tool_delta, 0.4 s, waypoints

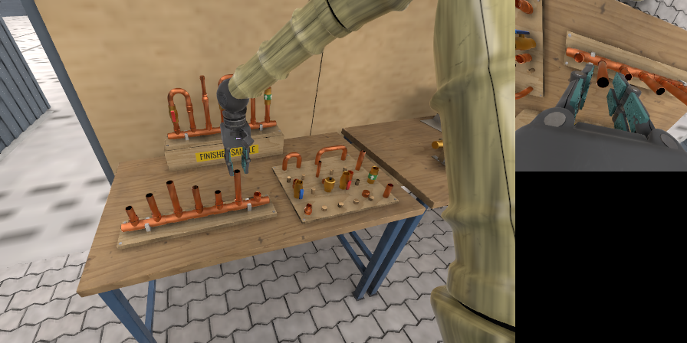R -65 445 621, 0 100 0, -96 0 -27, 35. Base. Head -14 37. Camera 649, 0 60 80, 100 0 0

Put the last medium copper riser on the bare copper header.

R474357502500500500504 B500500500 E500500
